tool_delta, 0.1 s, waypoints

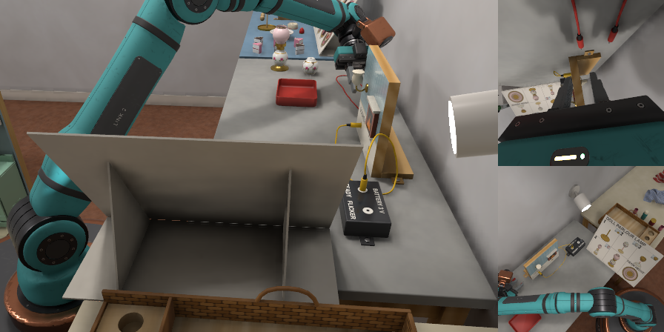R 308 433 1066, 9 59 -80, 99 1 12, 33. Camera 515, 0 54 84, 100 0 0

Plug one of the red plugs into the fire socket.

R509512503502499502500
